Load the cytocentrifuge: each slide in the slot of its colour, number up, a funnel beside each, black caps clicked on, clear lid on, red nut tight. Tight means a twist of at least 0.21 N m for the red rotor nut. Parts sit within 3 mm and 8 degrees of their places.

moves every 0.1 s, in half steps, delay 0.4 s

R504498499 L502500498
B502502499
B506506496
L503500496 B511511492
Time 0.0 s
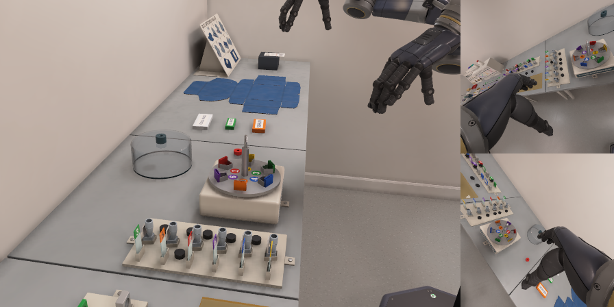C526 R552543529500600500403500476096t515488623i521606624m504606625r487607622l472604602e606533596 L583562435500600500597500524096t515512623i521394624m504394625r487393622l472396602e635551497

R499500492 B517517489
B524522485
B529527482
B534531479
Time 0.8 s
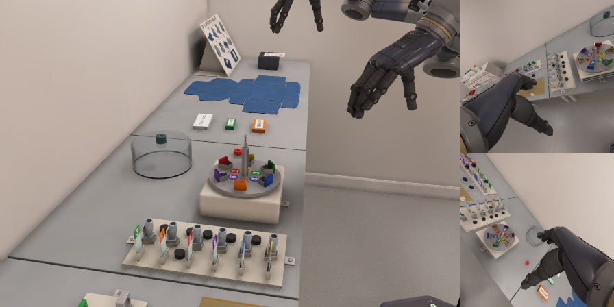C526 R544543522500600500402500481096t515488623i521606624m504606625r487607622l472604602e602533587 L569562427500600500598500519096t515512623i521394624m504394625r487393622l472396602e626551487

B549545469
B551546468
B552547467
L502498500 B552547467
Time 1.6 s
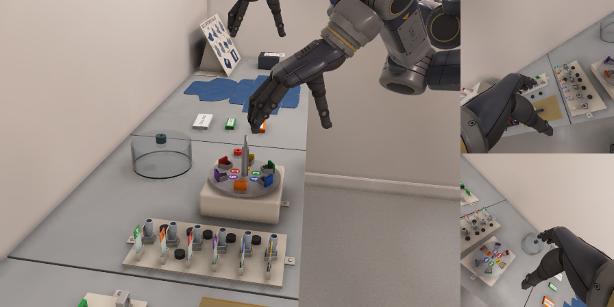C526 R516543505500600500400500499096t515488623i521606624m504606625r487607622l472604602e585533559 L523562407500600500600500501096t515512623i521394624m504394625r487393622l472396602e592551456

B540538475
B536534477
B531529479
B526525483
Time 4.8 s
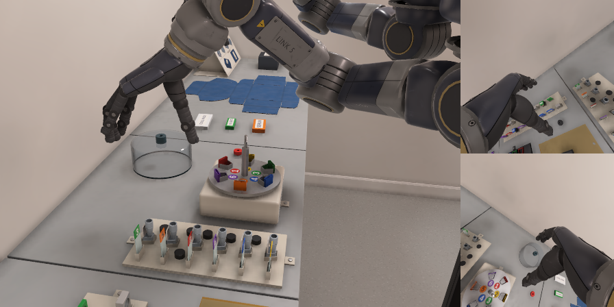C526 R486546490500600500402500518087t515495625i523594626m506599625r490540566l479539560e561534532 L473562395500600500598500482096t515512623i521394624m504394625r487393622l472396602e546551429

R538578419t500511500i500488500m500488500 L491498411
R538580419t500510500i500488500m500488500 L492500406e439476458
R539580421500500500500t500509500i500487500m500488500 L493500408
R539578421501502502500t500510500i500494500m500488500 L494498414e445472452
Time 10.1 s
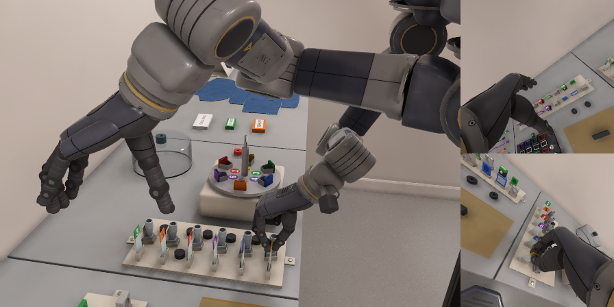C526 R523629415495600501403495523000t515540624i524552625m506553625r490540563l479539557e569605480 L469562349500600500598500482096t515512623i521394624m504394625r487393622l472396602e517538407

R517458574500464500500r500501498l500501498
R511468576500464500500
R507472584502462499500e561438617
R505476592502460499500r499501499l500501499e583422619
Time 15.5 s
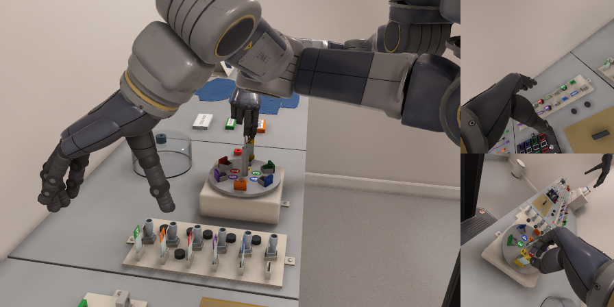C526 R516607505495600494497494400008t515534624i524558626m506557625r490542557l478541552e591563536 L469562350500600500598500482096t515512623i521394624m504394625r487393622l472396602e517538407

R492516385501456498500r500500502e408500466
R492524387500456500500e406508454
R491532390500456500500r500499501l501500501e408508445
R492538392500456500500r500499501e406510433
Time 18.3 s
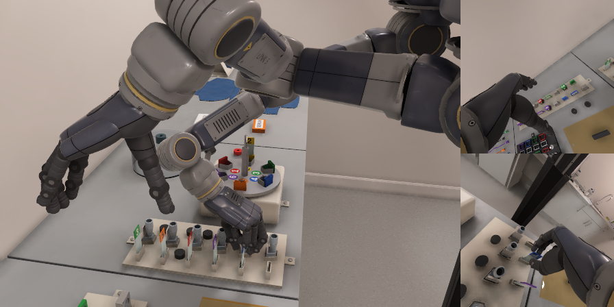C526 R509632417505600499597495477014t515532624i524561626m506561625r490540566l479540559e528565475 L469562349500600500598500482096t515512623i521394624m504394625r487393622l472396602e517538407

R506500498t500505500i500493500m500495500
R504500501t500505500i500493499m500495500
Rm500495500
Rt499500500m500495500
Rt500504498i499498499m500499499
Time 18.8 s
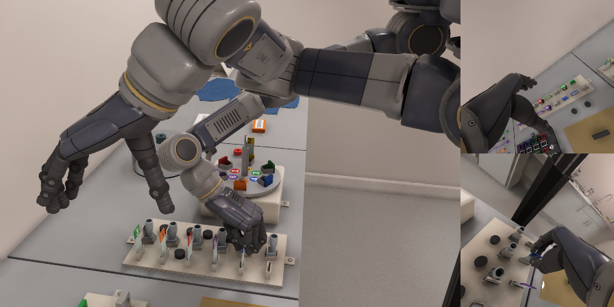C526 R510633417505600499597495477006t515536624i524556626m506557625r490540566l479540559e528565475 L469562349500600500598500482096t515512623i521394624m504394625r487393622l472396602e517538407

R502496501t501510496i498496498m500498497r500500498l500500498
R502482501t502514495i498495498m499497497r500500497
R502464501l501500497
R505444511501506502500t501511496i499494498r500500497e497476530
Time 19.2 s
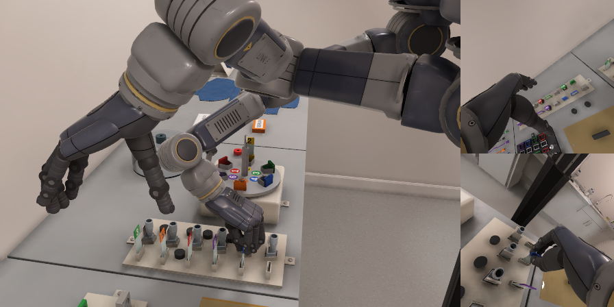C526 R510633417505600499597494477000t515537625i524552625m506552626r490540566l479540559e528565475 L469562349500600500598500482096t515512623i521394624m504394625r487393622l472396602e517538407

R510432526501514502500r500500497l501501498e502472554
R519430555500520500500l500500498e517480583
R527436582499522498500m500495498r500500497l500500498e534488603
R532446597499524498500e549492611
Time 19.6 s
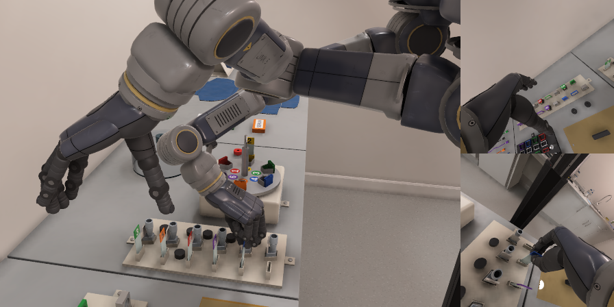C526 R510627417505600499597495476000t515540624i523552625m506553624r490540563l479540556e528564476 L469562349500600500598500482096t515512623i521394624m504394625r487393622l472396602e517538407

R535456600500524500500r500501497l500501498e557494604
R536464602500524500500e567496596
R536470602499524498500e575496588
R534476603501524498500m500496498r499501499l500501498e581494580
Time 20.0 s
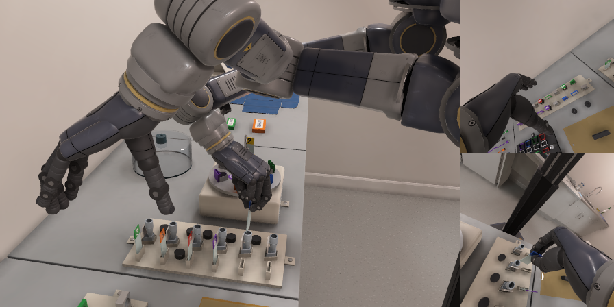C526 R514613431504600498592495462000t515540624i524552625m506553625r490540560l479540554e531559494 L469562349500600500598500482096t515512623i521394624m504394625r487393622l472396602e517538407

R534480603502524499500e583480573
R533486599500524500500e583470565
R529494587500520500500r500502499e574476549
R519510555502512499500
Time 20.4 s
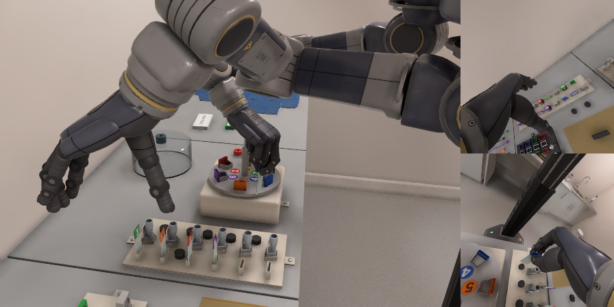C526 R521605454504600497583495445000t515540624i524552625m506553625r490541557l479541552e546558517 L469562349500600500598500482096t515512623i521394624m504394625r487393622l472396602e517538407

R509522522501506498500
R503518503 L501500496
hold
hold
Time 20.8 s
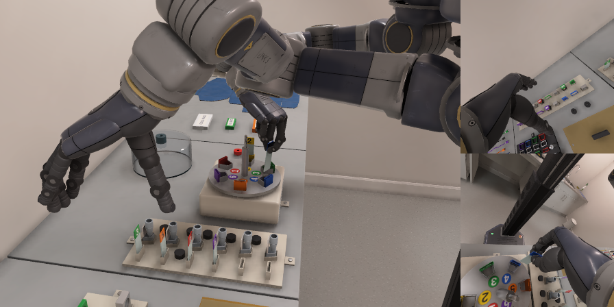C526 R527603474503600496573495432000t515540624i524552625m506553625r490542556l478542551e565554532 L470562349500600500598500482096t515512623i521394624m504394625r487393622l472396602e517538407

hold
hold
hold
hold
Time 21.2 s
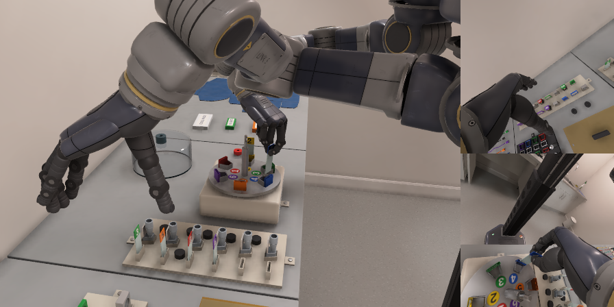C526 R527607476504600497572495431000t515540624i524552625m506553625r490543556l478542551e567555532 L469562349500600500598500482096t515512623i521394624m504394625r487393622l472396602e517538407

R499500496
hold
hold
hold
R500504500496500493500t502510497i498493497
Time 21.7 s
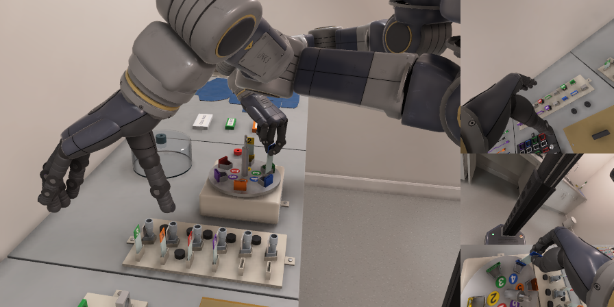C526 R527606476504600497572495431000t515540624i524552625m506553625r490543556l478542551e567555532 L470561349500600500598500482096t515512623i521394624m504394625r487393622l472396602e517538407

R498510501494502487500
R498514499496502489500
R499514498
R502518499
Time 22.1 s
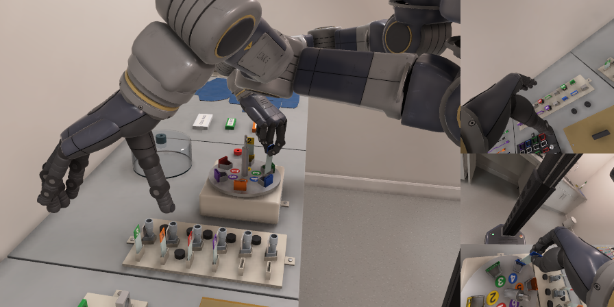C526 R527607475505600496572494431000t515540624i524552625m506553625r490543556l478542551e567555532 L469562349500600500598500482096t515512623i521394624m504394625r487393622l472396602e517538407

R504520499
R504522499e497504497
R502520499
R501514498
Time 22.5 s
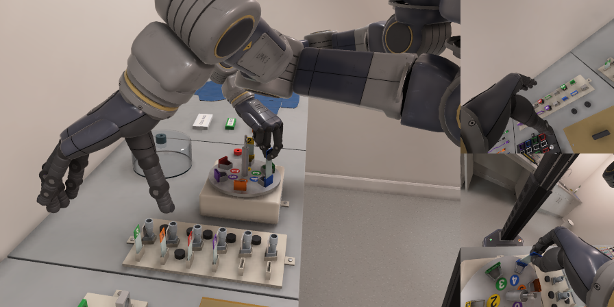C526 R526610476512599494571487431000t515539624i523551625m506553625r490543556l478542551e565558530 L469562349500600500598500482096t515512623i521394624m504394625r487393622l472396602e517538407

R501508498
hold
hold
Rt501508497i499495498m500497498
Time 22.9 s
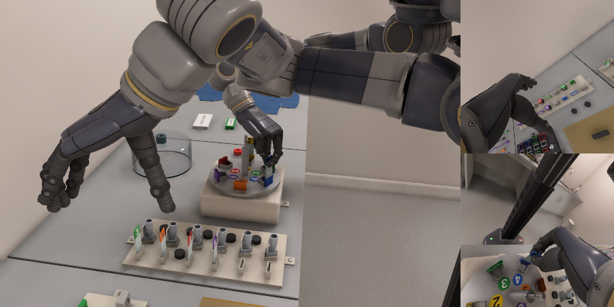C526 R526615476511599494571488431000t515539624i524551625m506553625r490543556l478542551e565559530 L470561349500600500598500482096t515512623i521394624m504394625r487393622l472396602e517538407

R501498498t500503499i500498499m500499499
R501496498t500499500i500501500m500501500
R501494498t500498500i500502500m500502500
R502482499500504500500t500497500i500503500m500503500
R501470498501510502500t500496500i500504500m500504500
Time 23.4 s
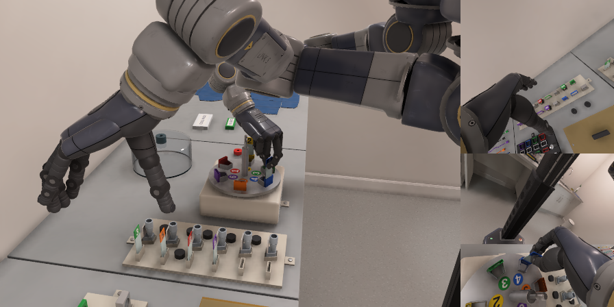C526 R526615476511599494571488431000t515539624i524551625m506553624r490543556l478542551e565560530 L470562349500600500598500482096t515512623i521394624m504394625r487393622l472396602e517538407

R500466492501522502500t500495500i500508500m500506500r500498503l500499504
R495468483500536500500r500498506l500499503e520496511
R484476469500548500500r500500505l501498506e522500510
R476486457501556502500m500501501r500500502l500500503e523506507
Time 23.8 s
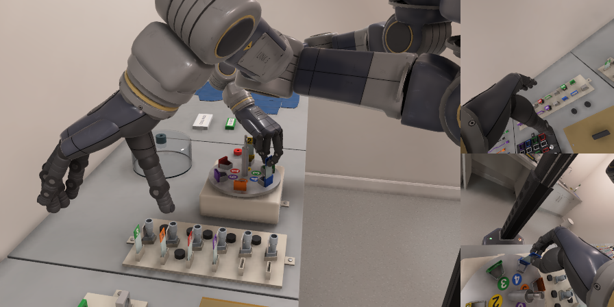C526 R526613475511599494569488429003t515536624i524554625m506556624r490543556l478542551e565559530 L469562349500600500598500482096t515512623i521394624m504394625r487393622l472396602e517538407

R474496449501560502500r500500502l500500503e525514505
R475502447501562502500r500500502l500500502e526518502
R475508447501562502500r500500502e523516501
R474512449501562502500r500500502
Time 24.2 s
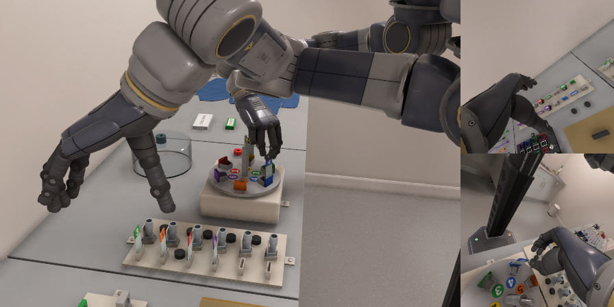C526 R523607470508599491546489412014t515532624i524561625m506561624r490542561l479540556e570558533 L470562349500600500598500482096t515512623i521394624m504394625r487393622l472396602e517538407

R474514449502562501500l500500501
R474518449502562501500r500500502
R474520449502562501500r500499501e490494501
R476518449502562501500r500499501l501499501e476492497
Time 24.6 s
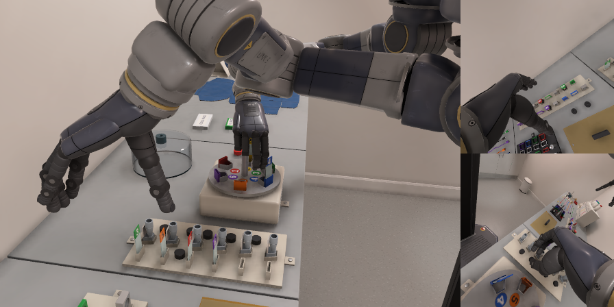C526 R517608459503599490501490401014t515532624i524561625m506561625r490541563l478540558e575561534 L469561349500600500598500482096t515512623i521394624m504394625r487393622l472396602e517538407

R476518451502560501500r500499501e466508485
R478520450501558502500e466538471
R476522451501560502500e465566454
R475522451502562501500e464586436
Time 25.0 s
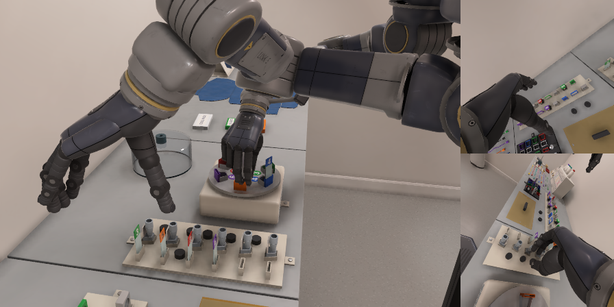C526 R511612449499600492455492411014t515532624i524561625m506561625r490541565l478540559e575562533 L470562349500600500598500482096t515512623i521394624m504394625r487393622l472396602e517538407

R474522449502564501500e459588421
R475524451502564499500e453576410
R475526453502562499500e452562404
R475528453504562499500e449546401
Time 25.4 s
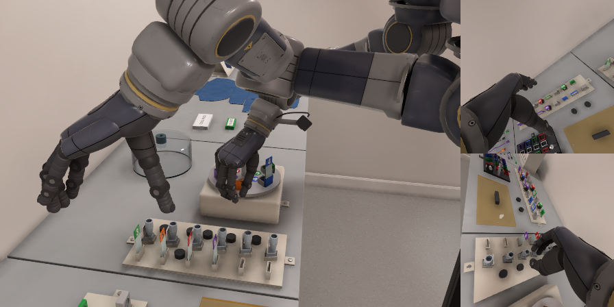C526 R506616438495600494421492439014t515532624i524561625m506561625r490540566l479539560e568569527 L469562349500600500598500482096t515512623i521394624m504394625r487393622l472396602e517538407

R478528455504560499500e449532401
R479528460502556499500e455520407
R487524471500544500500
R492520481500530500500
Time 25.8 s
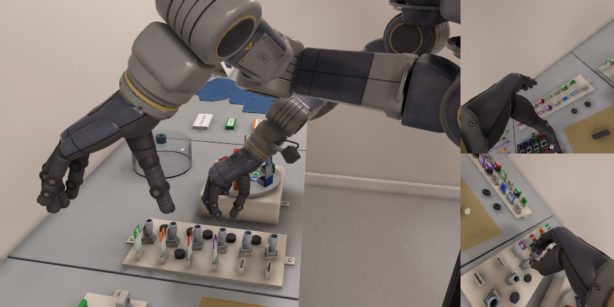C526 R500622428494600497402493482014t515532624i524561625m506561625r490540566l479539560e559586509 L469562349500600500598500482096t515512623i521394624m504394625r487393622l472396602e517538407

R498524492500516500500
R499528498
R502520499
hold
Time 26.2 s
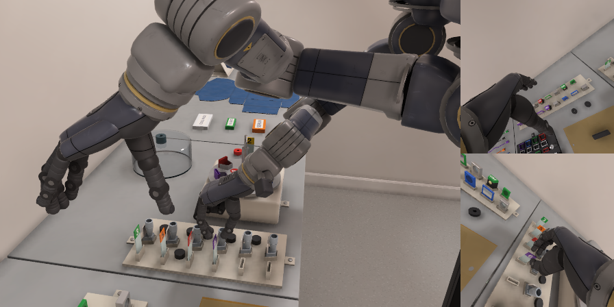C526 R496627420494600501402494519014t515532624i524561625m506561625r490540566l479539560e551591489 L469562349500600500598500482096t515512623i521394624m504394625r487393622l472396602e517538407

R503500501
hold
hold
hold
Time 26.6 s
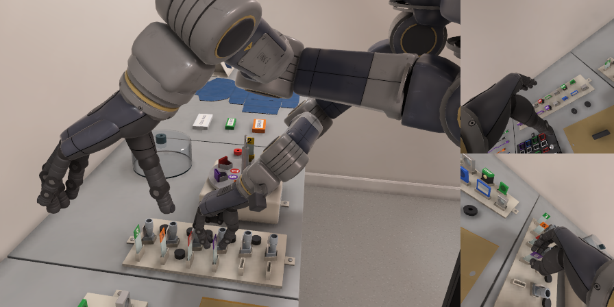C526 R495632419495600501403494523014t515532624i524561625m506561625r490540566l479539560e551592486 L469562349500600500598500482096t515512623i521394624m504394625r487393622l472396602e517538407

hold
R502498501
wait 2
R499502502t500502500i500498500m500496500
R495502506t500504500i500496500m500495500
Ri500496500m500495500
Rt500504500i500496500m500494500
Rt500504500i500496500m500494500
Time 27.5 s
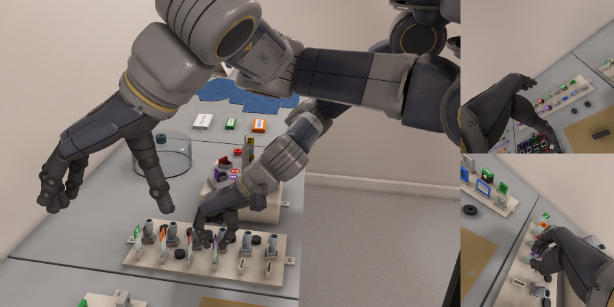C526 R495632419494600501403494523014t515532624i524561625m506561625r490540566l479539560e551593486 L469562349500600500598500482096t515512623i521394624m504394625r487393622l472396602e517538407

Ri500496500
Ri500495500
R502496501t500501500i500499500
R502482501t501506498i499499499m499496498r500500499l500500499
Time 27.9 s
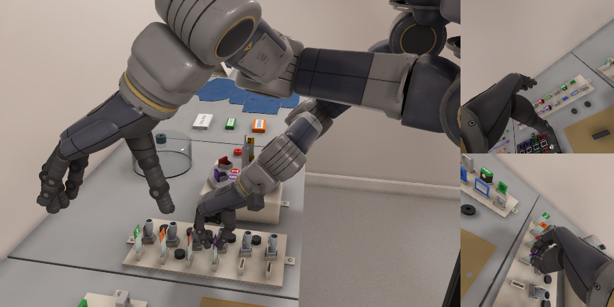C526 R494633420495600501403494523004t515537624i524557625m507554626r490540566l479539560e551593487 L469562349500600500598500482096t515512623i521394624m504394625r487393622l472396602e517538407

R502464501t501511496i498497498m499494496r500500497l500500497
R504444511500494500500t501513495i499496498m499493496l501500497e484480515
R503432529500486500500r500500497e490476536
R503430558500480500500t501511496i499495498r500500497l501501497e511478562
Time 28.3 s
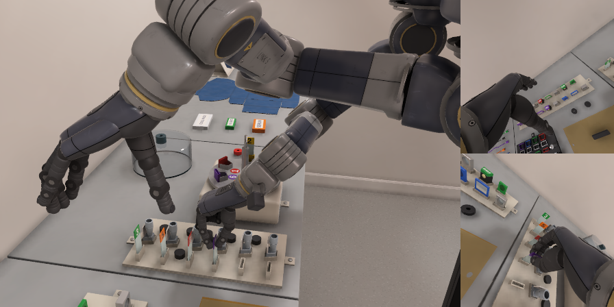C526 R494632420495600501403494523000t515537625i524553625m507552626r490540566l479539560e551593487 L469562349500600500598500482096t515512623i521394624m504394625r487393622l472396602e517538407

R505436584500478500500r500500497e533482580
R504448601500476500500r500500497l500500498e552482589
R503458606500474500500r500500497l500500498e566482586
R504464608500476500500e573480580
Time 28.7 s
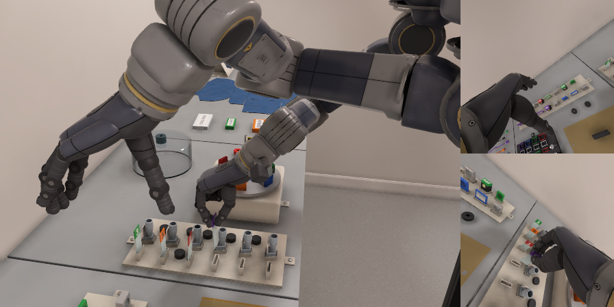C526 R494619424494600501402494516000t515540624i524553625m506551625r490540563l479539557e549589491 L469562349500600500598500482096t515512623i521394624m504394625r487393622l472396602e517538407

R504470608502476499500e577478573
R504474610502476499500r500501498l500501498e580476563
R504478610500476500500e579474553
R503486606500478500500e572476543
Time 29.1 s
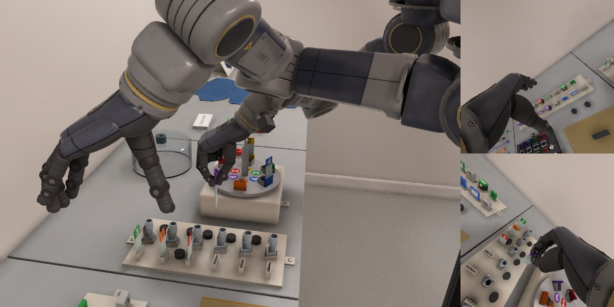C526 R494609446494600499400494498000t515540624i523553625m506551625r490540559l479540553e559585509 L469561349500600500598500482096t515512623i521394624m504394625r487393622l472396602e517538407

R504494593500480500500t500510496r499501499l500501499
R503508558500486500500
R501520523
R501518504502498499500r500502499
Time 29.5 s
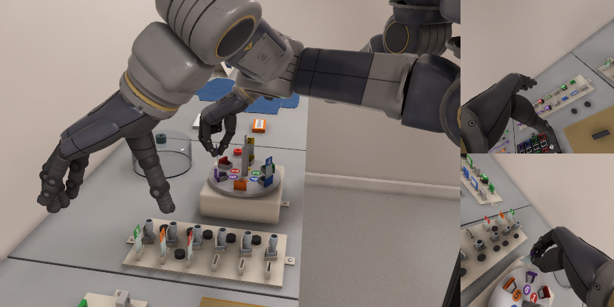C526 R494603471494600499402494480000t515540624i523553625m506551625r491541557l479541551e577580524 L470562349500600500598500482096t515512623i521394624m504394625r487393622l472396602e517538407

hold
hold
hold
hold
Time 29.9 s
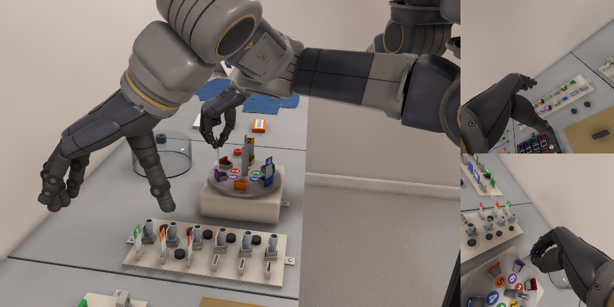C526 R494606482495600498404494472000t515539623i523553625m506551625r490541556l478541551e587579528 L470561349500600500598500482096t515512623i521394624m504394625r487393622l472396602e517538407

hold
hold
R501498496
hold
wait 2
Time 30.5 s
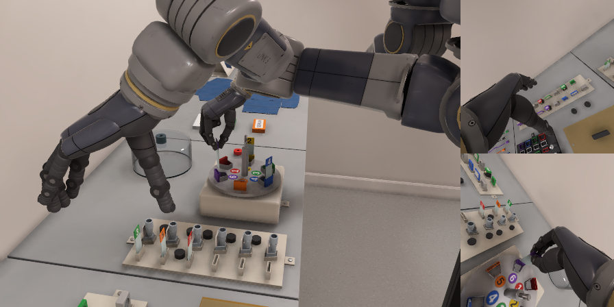C526 R494606482495600499404495472000t515539623i523553625m506551625r490543556l478541551e587579527 L470562349500600500598500482096t515512623i521394624m504394625r487393622l472396602e517538407

R504500501497492503500
R504500501494484506500
R502500501494482506500
R502500501494484506500
R502504501
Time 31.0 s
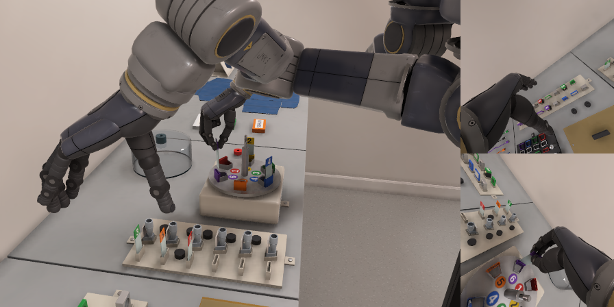C526 R494606481495600499404495472000t515539623i523553625m506551625r490543556l478541551e586579527 L469562349500600500598500482096t515512623i521394624m504394625r487393622l472396602e517538407

R502510499498498501500
R503512497
R503514497
R501518498t499510497i499495498m500495498
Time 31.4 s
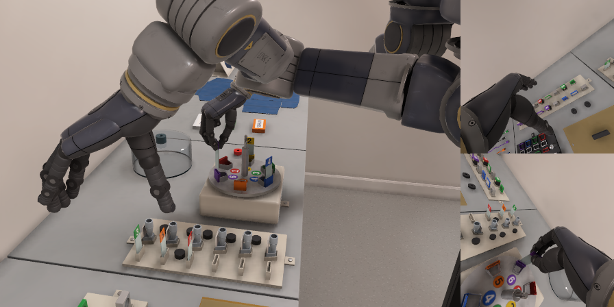C526 R494607482491599493409489461000t515539623i523553625m506551625r490543556l478541551e590580527 L470562349500600500598500482096t515512623i521394624m504394625r487393622l472396602e517538407

R502520499
R502522499e503502497
R501520498
R503514497
